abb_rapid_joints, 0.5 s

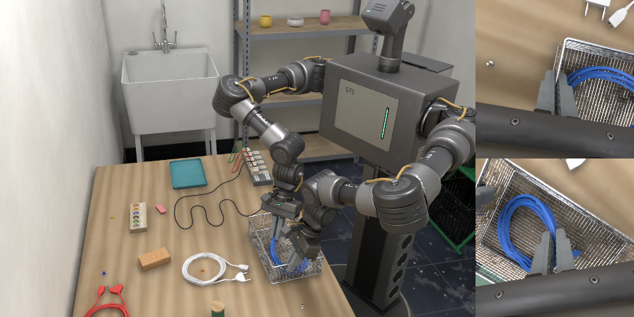R joints 95 3 -116 114 -63 -24 -5, 451 -20 78, 29 12 -95, 40 -92 0, 6. L joints 87 17 -111 113 -64 -31 -19, 492 92 58, 33 -13 -93, -36 -93 0, 4. Torso joints 735. Base. Camera 1157 736 965, -51 -69 -51, -80 60 0
T_ROB_R: MoveAbsJ [94.6,2.6,-116.2,114.1,-62.8,-24.1,-4.6], vmax, fine, tool0;
T_ROB_R: g_MoveTo 6.0;
T_ROB_L: MoveAbsJ [87.2,17.4,-111.3,113.1,-63.6,-30.8,-19.1], vmax, fine, tool0;
T_ROB_L: g_MoveTo 3.5;
Set_torso [734.7];
Set_base [0.0,0.0,0.0];

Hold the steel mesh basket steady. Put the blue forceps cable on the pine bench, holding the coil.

T_ROB_R: MoveAbsJ [104.9,4.0,-109.2,125.0,-68.5,-18.2,10.4], vmax, fine, tool0;
T_ROB_L: MoveAbsJ [87.2,17.4,-111.3,113.1,-63.6,-30.9,-19.1], vmax, fine, tool0;
T_ROB_L: g_MoveTo 0.0;
